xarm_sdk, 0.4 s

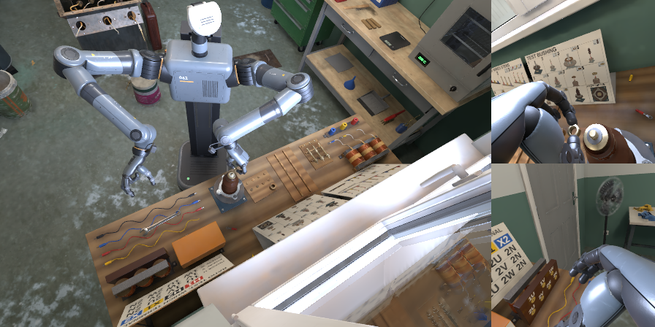R 577 -214 325, 55 34 -76, 52 -85 0, 72, tips 17 2 124, 28 91 125, 6 91 124, -13 40 66. L 467 174 284, 13 -7 -99, -47 -88 0, 5, tips 18 -31 108, 25 -59 109, 6 -45 65, -13 -42 58. Base. Camera 987 66 1344, -46 13 -88, 4 99 12
right.set_servo_cartesian([577.4, -213.5, 324.6, -179.8, -40.1, 31.1])
right.set_gripper_position(636)
right.move_thumb(16.5, 2.4, 123.7)
right.move_index(27.6, 90.6, 124.6)
right.move_middle(5.6, 90.7, 124.3)
right.move_ring(-13.1, 40.3, 66.4)
left.set_servo_cartesian([466.5, 173.8, 284.0, -179.9, -8.1, -27.9])
left.set_gripper_position(43)
left.move_thumb(17.5, -30.6, 107.8)
left.move_index(25.1, -59.3, 108.8)
left.move_middle(5.6, -44.6, 65.0)
left.move_ring(-13.5, -42.3, 57.5)
base.move(0.0, 0.0, 0.0)

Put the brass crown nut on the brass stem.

right.set_servo_cartesian([577.9, -213.8, 324.3, -179.8, -40.1, 31.1])
right.move_thumb(16.6, 2.7, 123.7)
right.move_index(27.2, 90.5, 124.5)
right.move_middle(5.6, 90.9, 124.4)
right.move_ring(-13.3, 40.2, 66.5)
left.set_servo_cartesian([477.1, 162.8, 277.0, -179.8, -8.8, -28.0])
left.set_gripper_position(0)
left.move_thumb(18.3, -33.4, 107.2)
left.move_index(25.1, -56.4, 107.0)
left.move_middle(5.6, -44.7, 66.4)
left.move_ring(-13.5, -41.3, 59.5)
base.move(0.2, 0.0, 0.0)
